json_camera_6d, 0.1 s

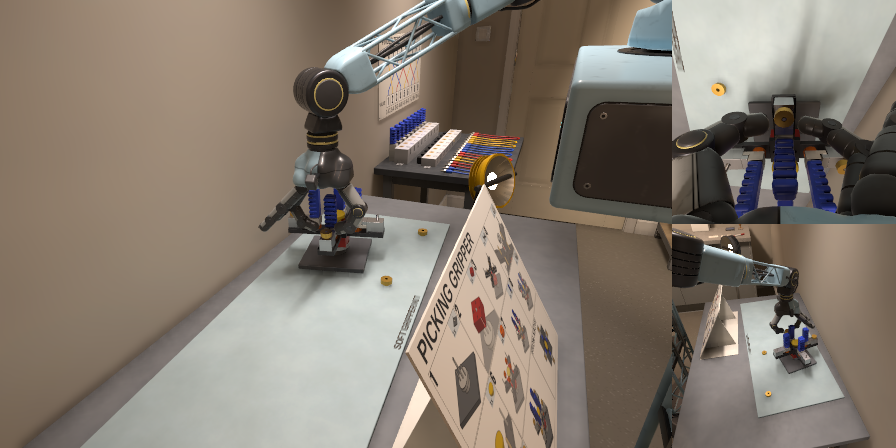R -20 13 866, 3 91 42, -96 -8 25, 33, tips 0 -29 158, 30 125 157, 0 26 160, -30 122 159. Camera 505, -4 -90 -43
{"arm": {"position": [-0.020, 0.013, 0.866], "rotation": [-0.263, 0.416, -0.870, -0.964, -0.085, 0.251], "gripper": 0.033, "thumb": [0.000, -0.029, 0.158], "index": [0.030, 0.125, 0.157], "middle": [0.000, 0.026, 0.160], "ring": [-0.030, 0.122, 0.159]}}

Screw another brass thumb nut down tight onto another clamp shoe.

{"arm": {"position": [-0.020, 0.014, 0.865], "rotation": [0.116, 0.421, -0.899, -0.993, 0.080, -0.090], "gripper": 0.032, "thumb": [0.000, -0.029, 0.158], "index": [0.030, 0.125, 0.157], "middle": [0.000, 0.027, 0.160], "ring": [-0.030, 0.126, 0.156]}}
